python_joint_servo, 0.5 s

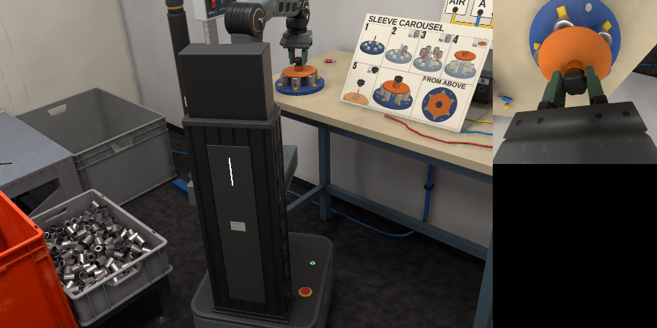R joints 15 -9 113 0 76 170, 374 -82 952, 0 0 -100, 8 100 0, 34. Torso joints 307. Base. Camera -1342 -443 1543, 82 29 -50, 28 -96 -9
arm.servo_j([0.253, -0.151, 1.964, -0.001, 1.329, 2.969])
arm.gripper.move(0.034)
torso.move(0.307)
base.move(0.000, 0.000, 0.000)

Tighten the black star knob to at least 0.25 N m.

arm.servo_j([0.253, -0.149, 1.960, -0.002, 1.332, 2.966])
arm.gripper.move(0.046)
